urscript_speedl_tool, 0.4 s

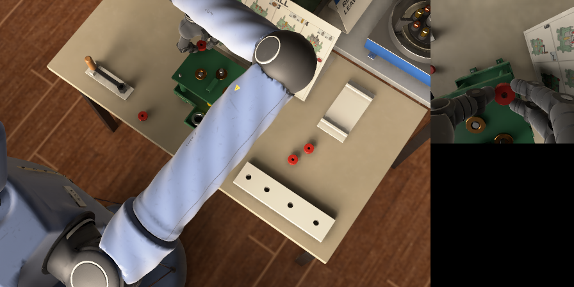R -119 1521 748, -1 100 0, 86 1 52, 20, tips 0 -21 176, 15 21 178, -15 22 177. Base. Camera 2509, -5 96 28, 100 5 0

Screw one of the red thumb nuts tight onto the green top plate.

speedl(in_tool([0.001, 0.000, 0.006, 0.00, 0.00, 0.00]), a=5)
rq_move(246)
set_thumb([0.000, 0.000, 0.000])
set_index([0.000, -0.001, -0.003])
set_middle([0.000, -0.003, 0.000])
set_base([0.000, 0.000, 0.000])
